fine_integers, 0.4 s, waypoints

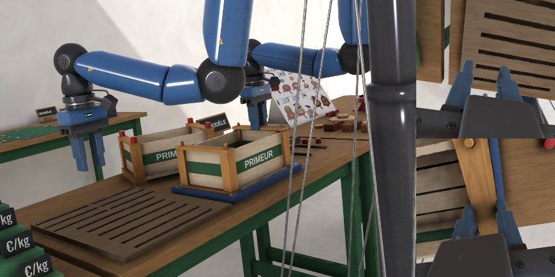R 394 -175 130, 0 0 -100, 1 -100 0, 29. L 407 411 167, 0 0 -100, 2 -100 0, 34. Base. Camera -489 939 383, 69 -70 -19, -72 -68 -13
39439,-17467,12996,-31395,-225,13,2871,40663,41073,16680,31412,244,-24,3370,0,0,0

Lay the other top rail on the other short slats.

39454,-17462,12604,-31393,-225,-3,0,40658,41069,16683,31409,248,-5,3371,4,-6,-1
